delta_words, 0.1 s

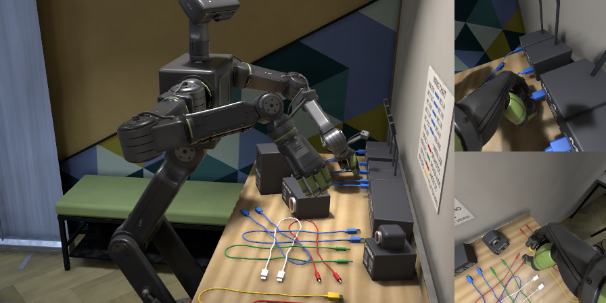R 219 505 1150, 38 84 39, 42 22 -88, 19, tips 15 30 125, 21 64 125, 4 64 125, -12 65 122, -27 67 109. L 485 767 1813, 41 91 -7, -21 2 -98, 0, tips 18 -36 104, 20 -52 107, 6 -44 72, -10 -40 63, -21 -39 57. Base. Camera 794, 0 35 94, 100 0 0

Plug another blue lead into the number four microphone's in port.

R right 0 open 1t500500500i500500500m500500500r500501500l500500500 L up 1 near 1 tipaway 0t503480489i504519486m500500497r500500497l501500498 B500500500
